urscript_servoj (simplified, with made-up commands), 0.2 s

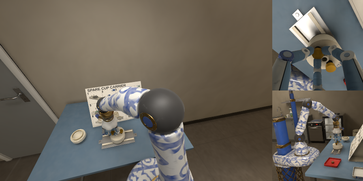R joints -31 15 8 114 -3 51 104, 375 241 92, 0 0 -100, 45 -89 0, 19, tips 0 -17 146, 15 9 146, -15 8 146. Torso joints 489. Base. Camera 26 139 678, 79 -11 -60, -14 -99 0
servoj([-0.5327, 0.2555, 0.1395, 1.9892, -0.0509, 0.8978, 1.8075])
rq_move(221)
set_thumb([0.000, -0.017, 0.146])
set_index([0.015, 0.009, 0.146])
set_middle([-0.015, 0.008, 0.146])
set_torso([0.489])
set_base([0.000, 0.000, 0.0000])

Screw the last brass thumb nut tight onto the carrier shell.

servoj([-0.5382, 0.2566, 0.1318, 1.9849, -0.0486, 0.9011, 1.8476])
rq_move(248)
set_thumb([0.000, 0.004, 0.135])
set_index([-0.011, -0.006, 0.128])
set_middle([0.011, -0.007, 0.128])
set_base([0.000, 0.000, 0.0001])
